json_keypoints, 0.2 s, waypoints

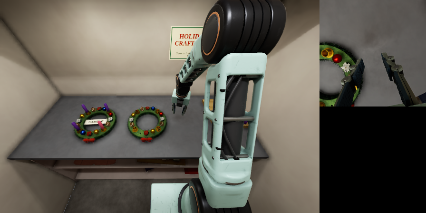R 520 6 144, 17 -4 -98, -27 -96 0, 46. Base. Camera 1 135 727, 70 0 -72, -1 -100 0
{"arm": {"points": [499.5, 11.7, 261.6, 529.2, 38.3, 143.7, 511.4, -25.4, 143.4]}, "base": [0.0, 0.0, 0.000]}

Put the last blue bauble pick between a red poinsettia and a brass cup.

{"arm": {"points": [506.1, -39.7, 262.6, 539.0, -17.2, 144.7, 513.0, -78.0, 144.4]}, "base": [0.0, -0.1, 0.000]}
